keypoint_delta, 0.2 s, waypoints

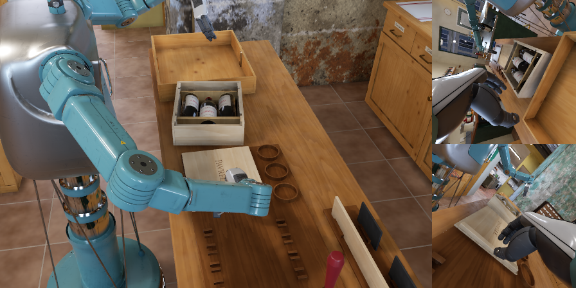R 46 847 873, -5 94 34, -16 -34 93, 19, tips 15 30 125, 21 64 126, 4 64 125. L -17 682 1556, 47 88 0, 0 0 100, 62, tips 15 -8 124, 21 -85 125, 4 -85 125. Base. Camera 924, 0 61 79, 100 0 0

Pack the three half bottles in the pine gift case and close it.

R499519507501503491498497508t500495500i500505500m500504500 L500500500500500495500500504t500500500m500500500 B500500500
